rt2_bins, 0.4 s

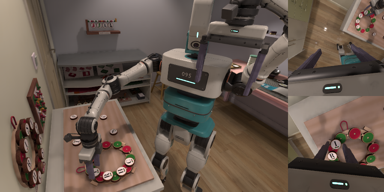R 610 -191 65, 1 0 -100, -87 -49 -1, 58. L 395 195 536, 0 0 -100, 0 -100 0, 128. Base. Camera 905 262 745, -72 -49 -49, -57 82 4

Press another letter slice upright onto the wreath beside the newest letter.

0 102 91 141 128 128 104 140 128 128 128 128 128 128 0 128 128 128
